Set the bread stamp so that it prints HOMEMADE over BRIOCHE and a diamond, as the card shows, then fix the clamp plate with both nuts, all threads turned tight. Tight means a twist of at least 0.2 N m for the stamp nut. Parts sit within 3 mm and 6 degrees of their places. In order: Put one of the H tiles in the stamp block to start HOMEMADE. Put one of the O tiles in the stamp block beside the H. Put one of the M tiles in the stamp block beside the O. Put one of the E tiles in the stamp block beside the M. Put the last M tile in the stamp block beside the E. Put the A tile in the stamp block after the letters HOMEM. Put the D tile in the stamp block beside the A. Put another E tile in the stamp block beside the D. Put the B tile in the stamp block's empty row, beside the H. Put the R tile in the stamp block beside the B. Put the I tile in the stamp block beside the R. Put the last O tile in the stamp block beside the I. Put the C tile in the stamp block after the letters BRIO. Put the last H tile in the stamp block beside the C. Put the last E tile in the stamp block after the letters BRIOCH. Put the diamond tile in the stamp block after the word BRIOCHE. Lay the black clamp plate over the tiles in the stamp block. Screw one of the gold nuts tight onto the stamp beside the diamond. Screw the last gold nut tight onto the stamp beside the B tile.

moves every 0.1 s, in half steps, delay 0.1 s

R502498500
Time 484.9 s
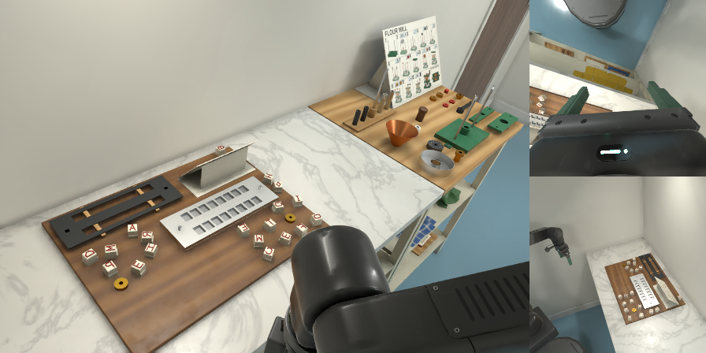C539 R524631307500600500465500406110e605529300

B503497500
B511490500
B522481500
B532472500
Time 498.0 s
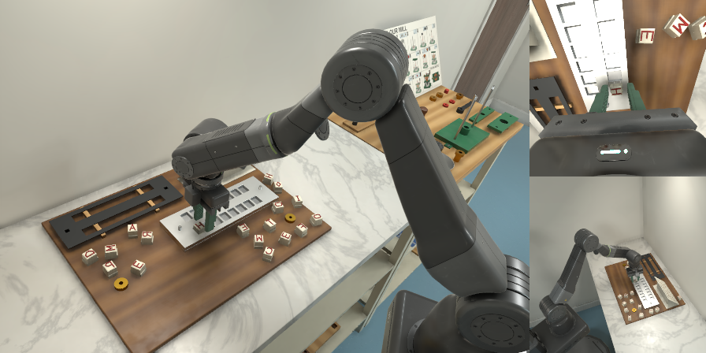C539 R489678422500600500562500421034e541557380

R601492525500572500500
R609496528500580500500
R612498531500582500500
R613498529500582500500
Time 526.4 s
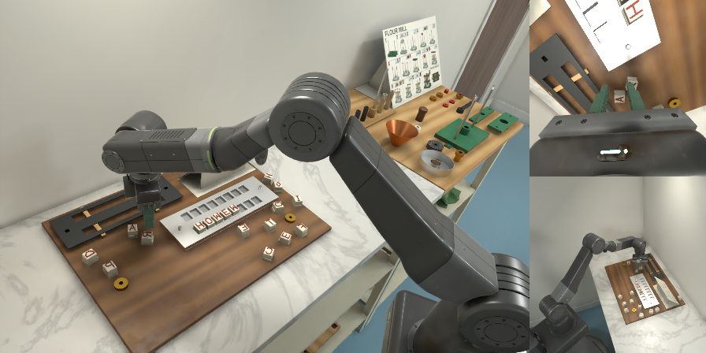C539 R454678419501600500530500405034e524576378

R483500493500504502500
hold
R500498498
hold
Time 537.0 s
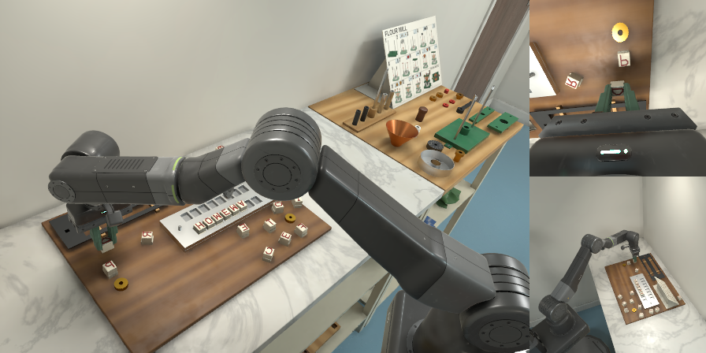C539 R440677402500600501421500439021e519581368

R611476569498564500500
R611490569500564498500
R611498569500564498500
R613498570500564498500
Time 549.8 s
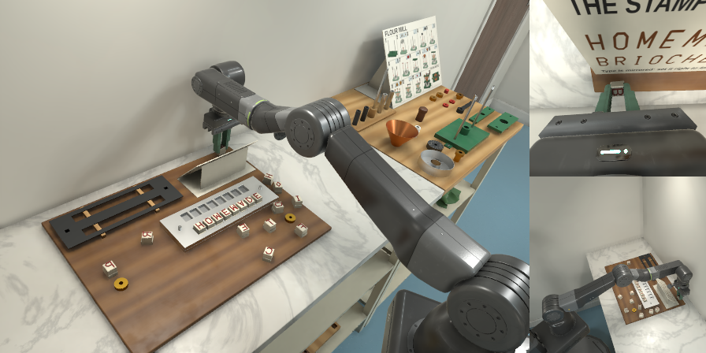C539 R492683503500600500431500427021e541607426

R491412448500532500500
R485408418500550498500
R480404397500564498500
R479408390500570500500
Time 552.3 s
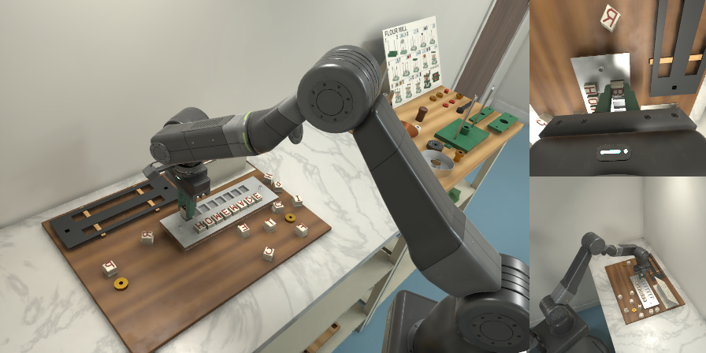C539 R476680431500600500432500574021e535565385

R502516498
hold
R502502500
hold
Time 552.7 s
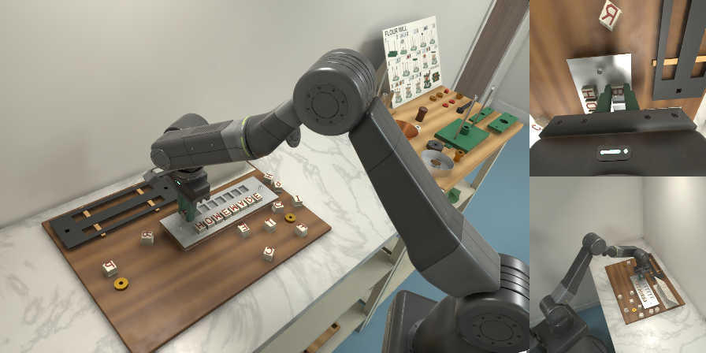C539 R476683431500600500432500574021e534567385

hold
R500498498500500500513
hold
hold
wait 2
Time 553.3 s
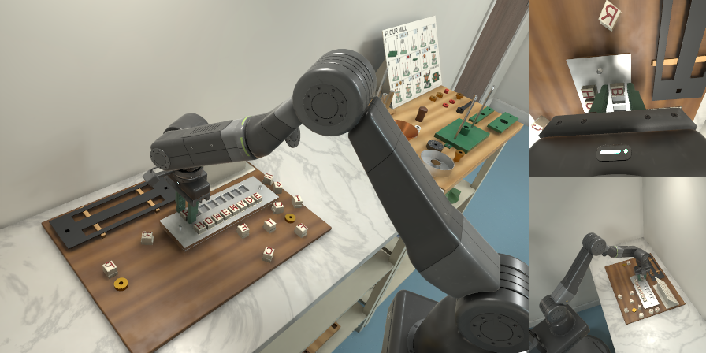C539 R476683431500600500432500574034e534567386

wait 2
R502492498
R499484496500496500500
R485468483500478500500
R469460470500458502500
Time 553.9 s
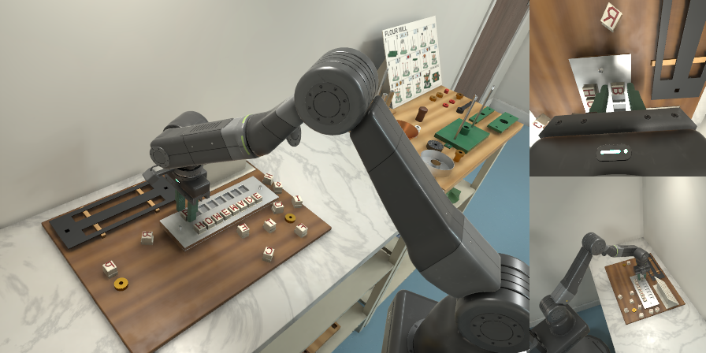C539 R476681430500600500430500571034e534567385

R450468452500434502500
R438486438500416500500
R435506435500412500500
R443516445500420500500
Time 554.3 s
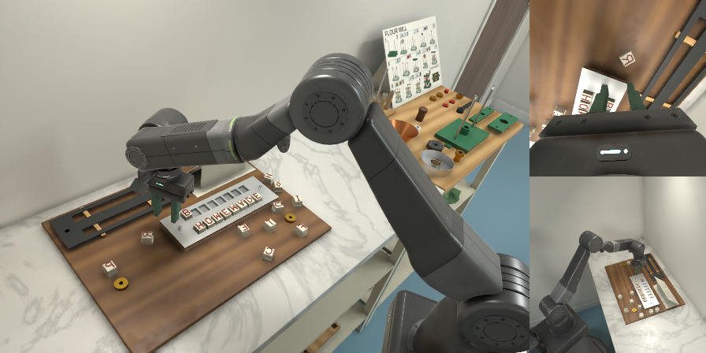C539 R464676419500600500404500527034e531567379

R462516463500444500500
R479508480500470500500
R496504491
R500500498500498502500
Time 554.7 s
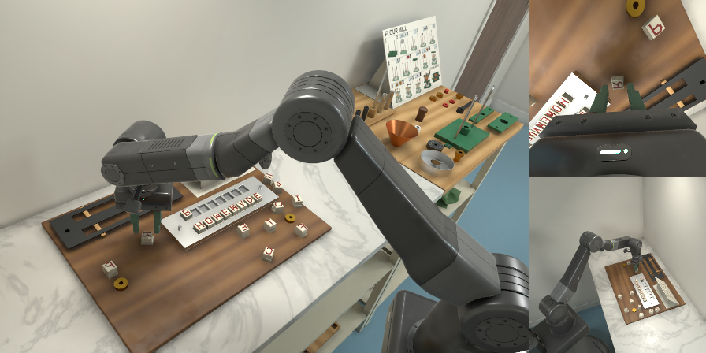C539 R457679412501600500400501491034e526572375

hold
hold
hold
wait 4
R502510500
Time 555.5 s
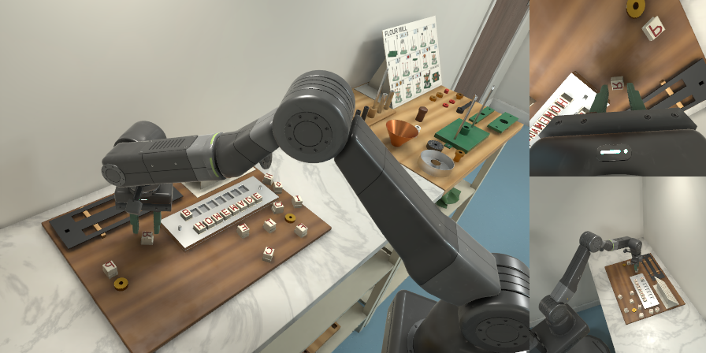C539 R457679412500600500400500491034e526572375

R502520500
R502526498
R502524498500500500466
R502516498
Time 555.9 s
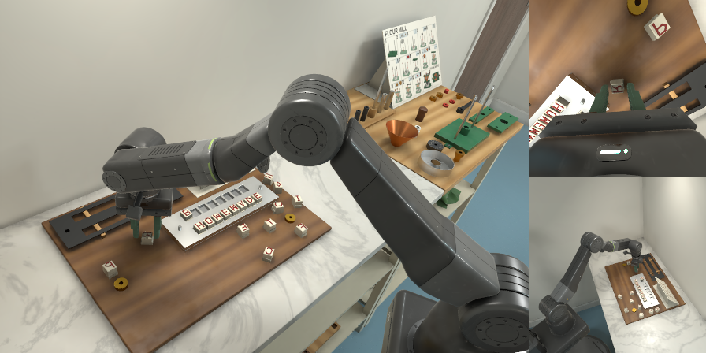C539 R457684412500600500400500491034e525574375

hold
hold
hold
hold
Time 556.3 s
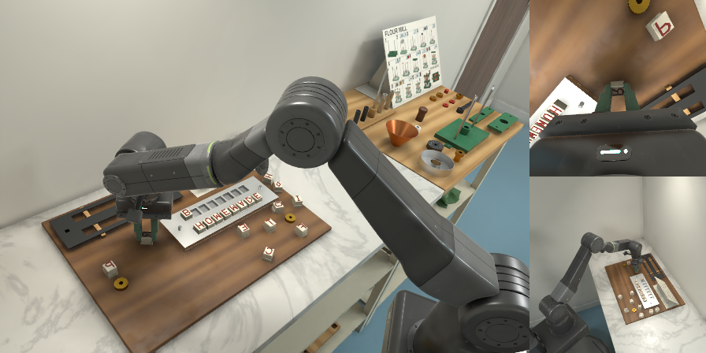C539 R457685412500600500400500491021e524575375

R502498500
R506490503500494500500
R509480506500484500500
R516462513500462500500
R525450521500440500500
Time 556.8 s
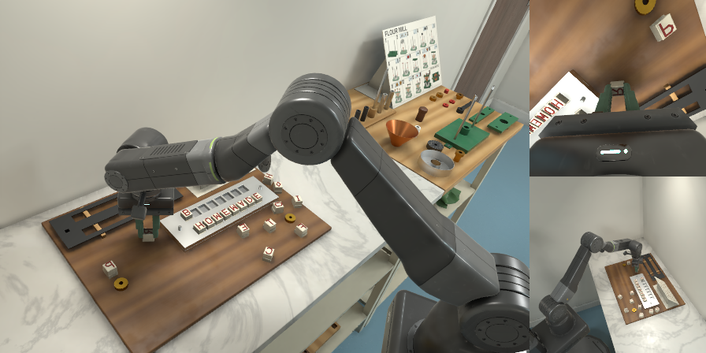C539 R458682413500600500402500482021e525573375

R530454526500426500500
R533468528500420500500
R533484530500416498500
R533494530500414500500
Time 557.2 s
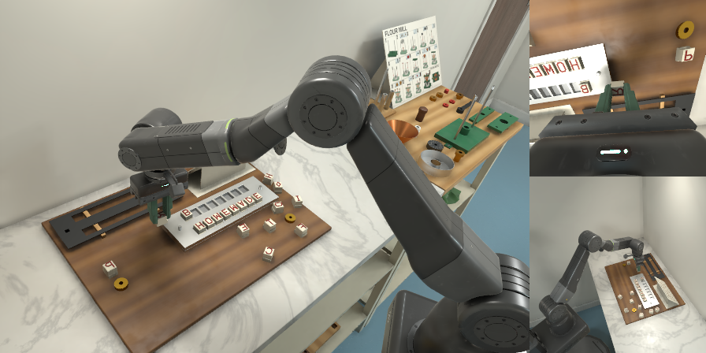C539 R464674419500600500426500433021e531567377

R533500530500416500500
R535498529500416500500
R533498528500416500500
R533498528500416500500
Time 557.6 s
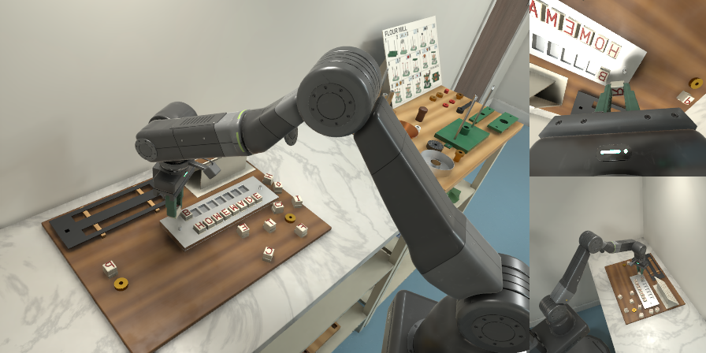C539 R471674426500600500480500402021e534564381

R533500530500414500500
R533502528500416500500
R532506526502422500500
R528508523502430500500
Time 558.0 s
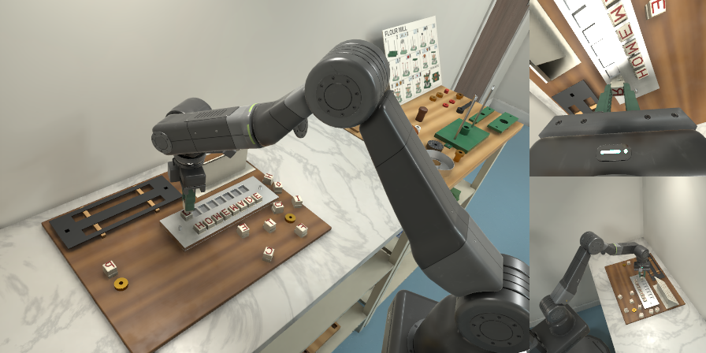C539 R478675432500600500541500409021e537563385

R519508516500452500500
R511506508500474500500
hold
hold
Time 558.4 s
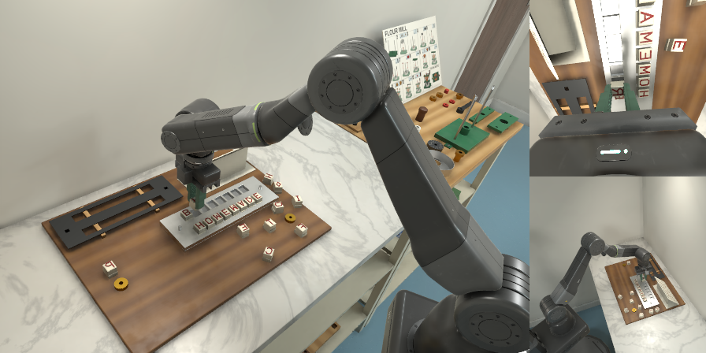C539 R481676435500600500567500426021e538563387

R502498498500500500500
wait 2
R500506498
R500516498500498500500
R500522498
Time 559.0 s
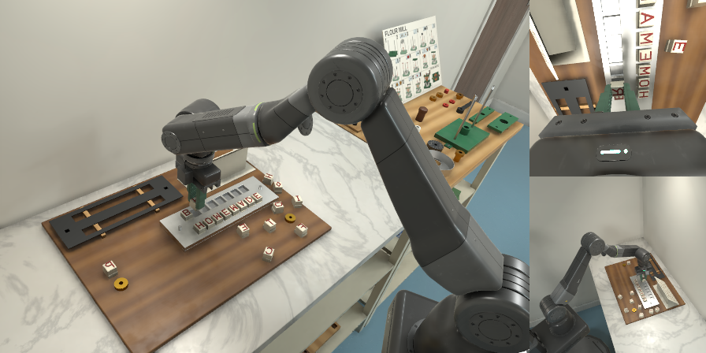C539 R481677435500600500567500426021e538563387

R502520498
R502518498
R502516498
hold
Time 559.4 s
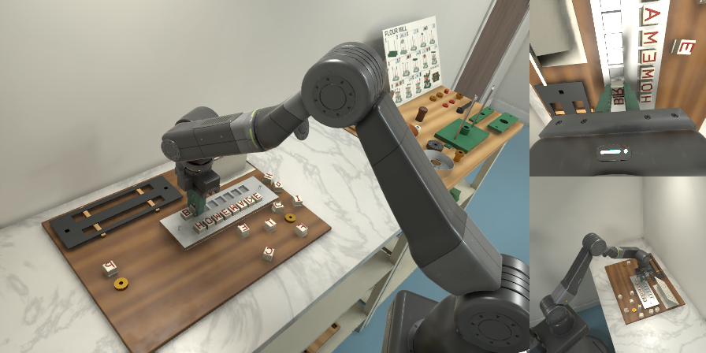C539 R481682435500600500568500427021e536565388

hold
hold
hold
R502498500500500500513
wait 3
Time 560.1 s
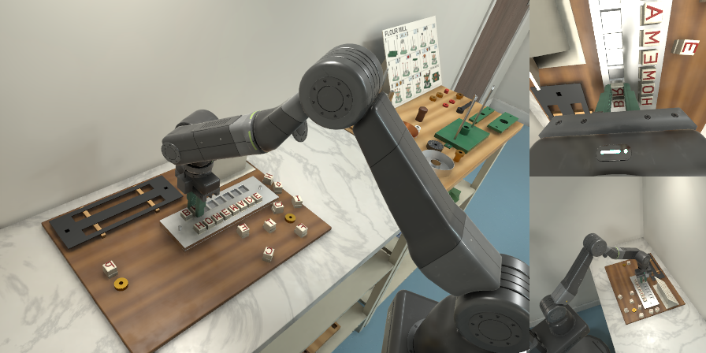C539 R481683435500600500568500427021e536566388

hold
R500500498
R500498498
R500494498
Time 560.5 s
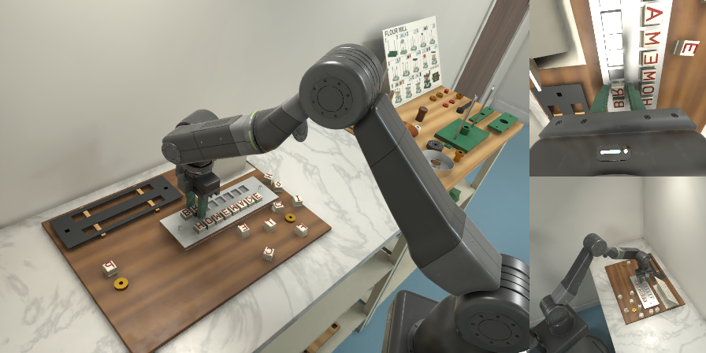C539 R481683435500600500568500427034e536566388

R502488498
R510478502500502500500
R525472507500506500500
R556476516500512500500
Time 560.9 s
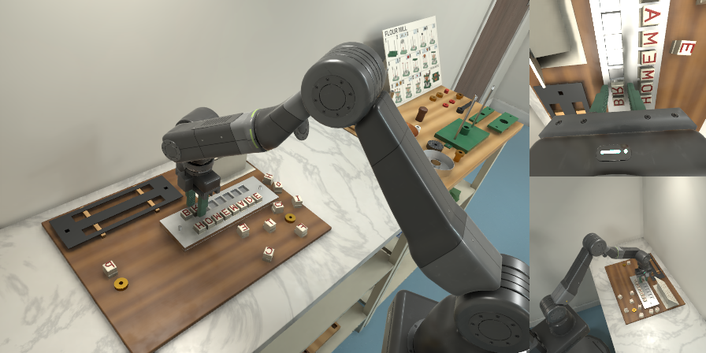C539 R482681436500600500568500426034e537565388

R587484526500518500500
R608492534500522500500
R617496536500526500500
R621498536500526500500
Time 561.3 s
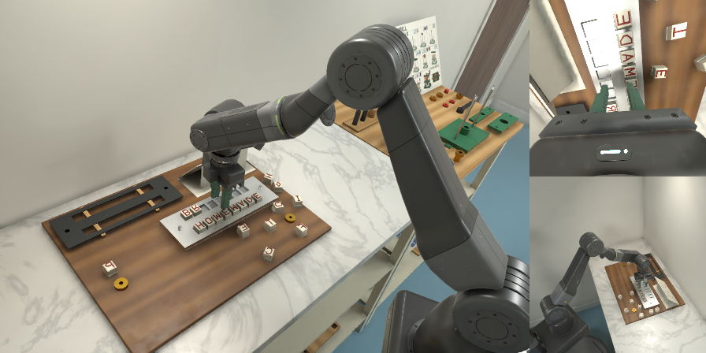C539 R498677441500600500558500419034e546557391

R621498536500526500500
R621500538500526498500
R619502536500526498500
R612504533500524498500
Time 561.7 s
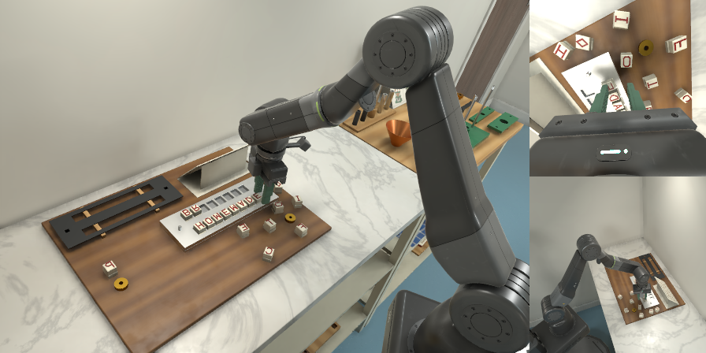C539 R525677449500600499541500409034e559551396

R599508528500522500500
R567506520502514500500
R537504511502508498500
hold
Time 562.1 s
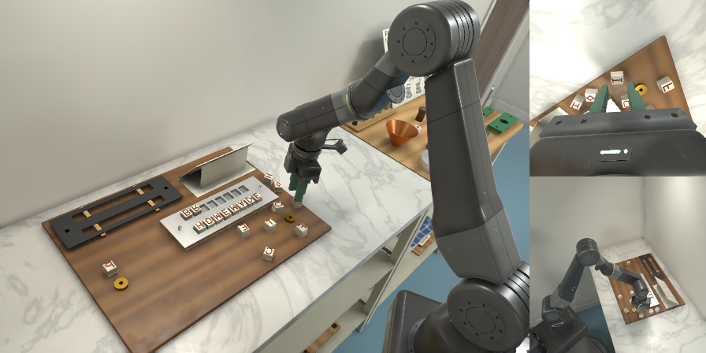C539 R545679455499600500526500403034e568549402

hold
R501498496
hold
R502500498
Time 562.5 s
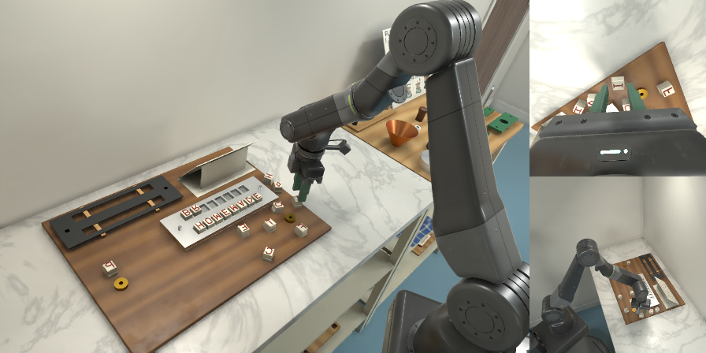C539 R546679456500600500525500403034e569549402

R502508498500498500500
R503518496
R501524496
R501524496500500500466
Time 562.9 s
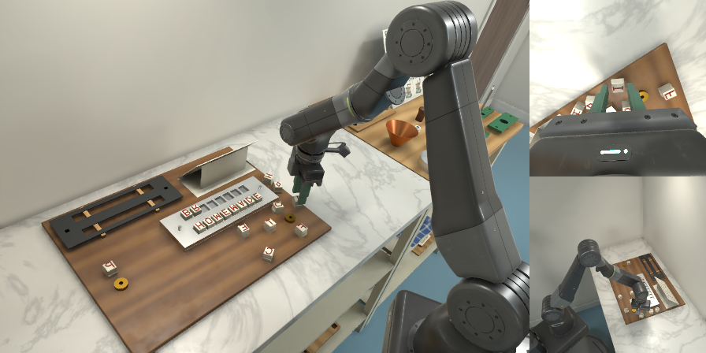C539 R547682456500600500526500403034e568550403

R500514498
hold
R502498498
hold
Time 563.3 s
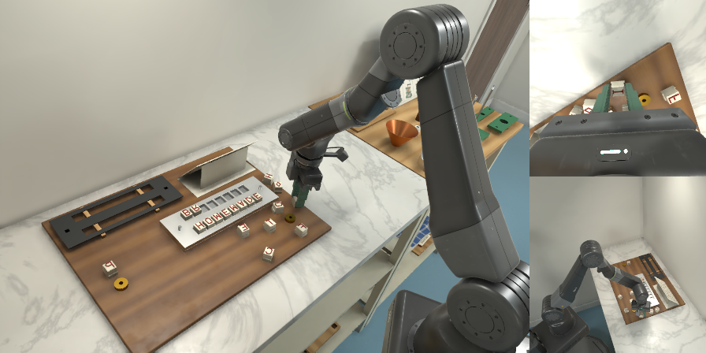C539 R547685456500600500526500403021e567552405

hold
hold
R499490496
R495480495500498500500
R473462491500492500500
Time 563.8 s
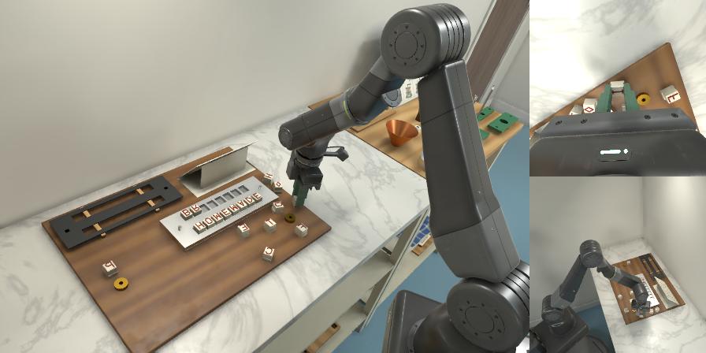C539 R546684456500600500526500403021e567551405

R446450484500488500500
R415454474500480500500
R392468468500474500500
R378486465500472502500
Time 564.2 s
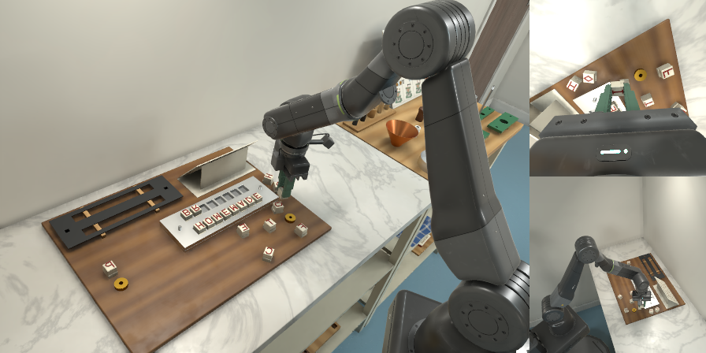C539 R532675452500600500537500407021e565548398

R377496463500472502500
R379500464500472502500
R378502465500472502500
R386506467500474502500
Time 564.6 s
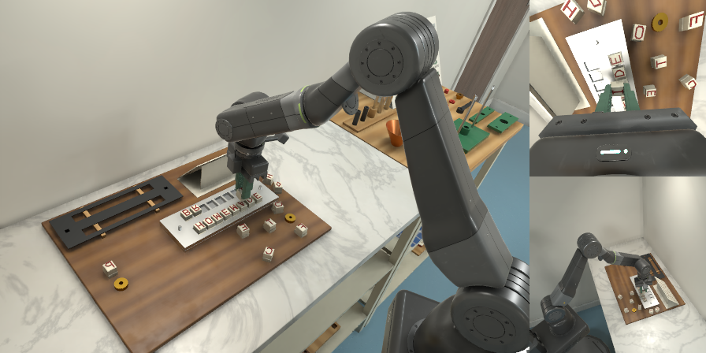C539 R506674445500600500556500417021e552553393

R400510469500478500500
R433508480500486500500
R465504490500492502500
R491500496
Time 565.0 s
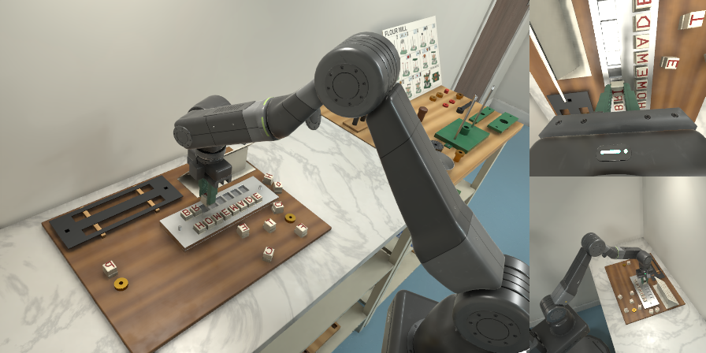C539 R487676440501600500567499426021e541561390

R498498498
hold
hold
R502508498
R502518498
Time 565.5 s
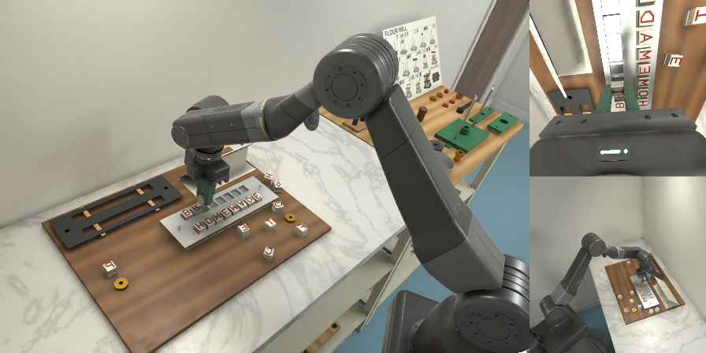C539 R486676440500600499567500426021e541562390

R502522498
R502520498
R502518498
R500516500
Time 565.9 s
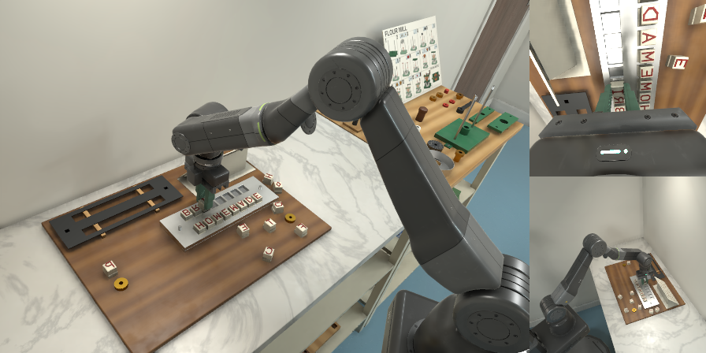C539 R486681439500600499567499426021e539564391

hold
hold
R502500498
hold
R502500498502500500513
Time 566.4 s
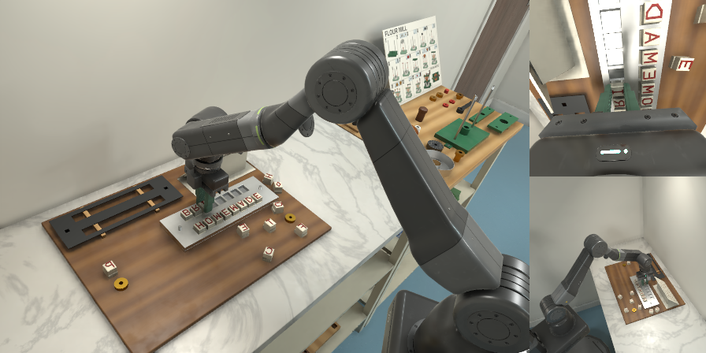C539 R486683440500600500567500426021e538565391

hold
hold
hold
hold
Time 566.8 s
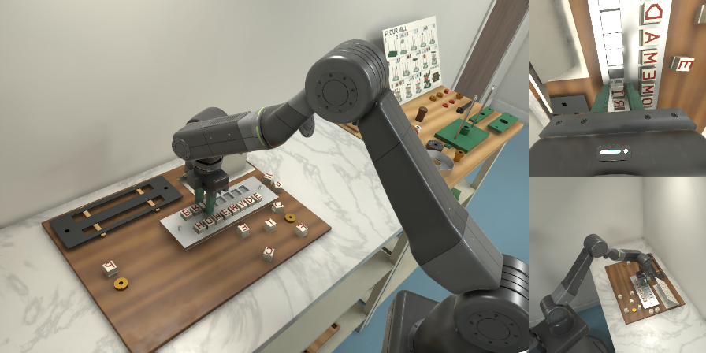C539 R486683440500600500567500426034e538565391

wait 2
R500492498
R502488498500498500500
R510478500500492500500
R522472504500484500500
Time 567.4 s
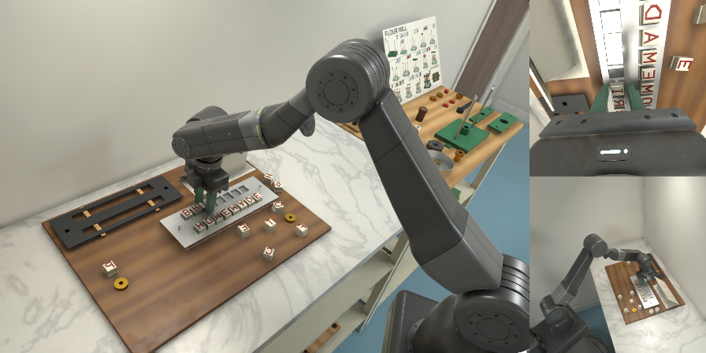C539 R486682440500600500568500426034e539565391

R549474509500466500500
R579484512500446500500
R599490516500430500500
R607496518500422500500
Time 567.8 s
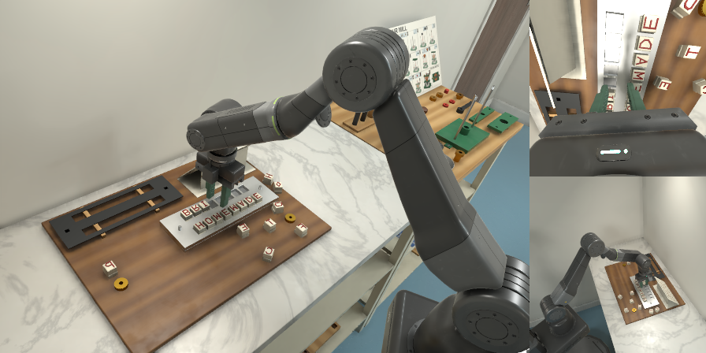C539 R496678441500600500584500446034e545558391

R609500518500420500500
R607502518500420500500
R601504516500426500500
R589508514500434498500
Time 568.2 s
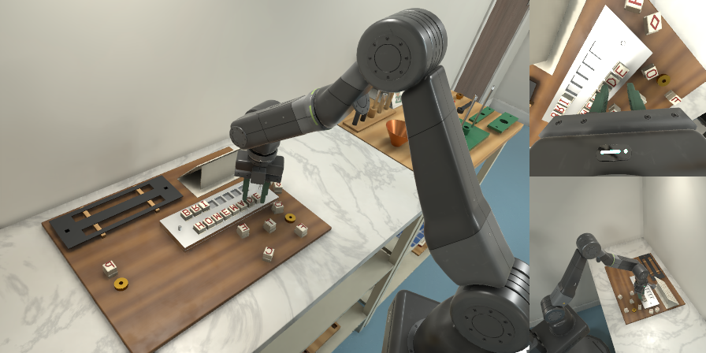C539 R519678445499600500600501501034e556551394

R561508509500454498500
R532504504500476500500
R514500501500490500500
hold
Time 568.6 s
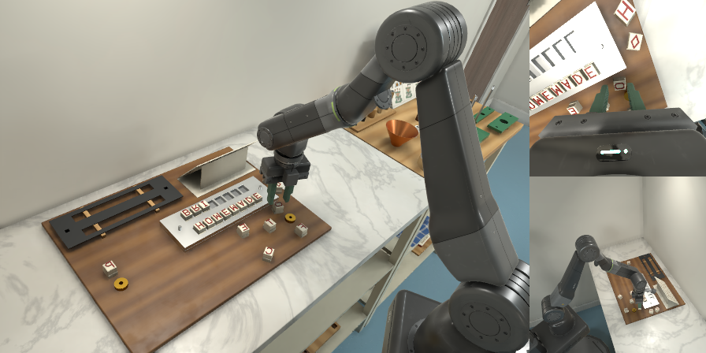C539 R533679448500600500593500536034e562549397

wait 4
R501498496
hold
R501498496
hold
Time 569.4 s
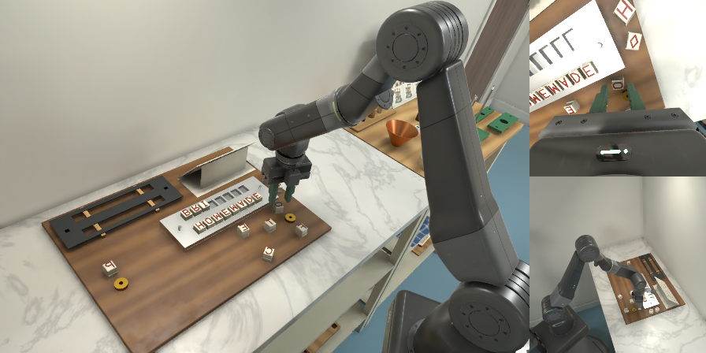C539 R533679448500600500593500537034e562549397

hold
R500508500
R502520500
R502526500
R502524498502500500466
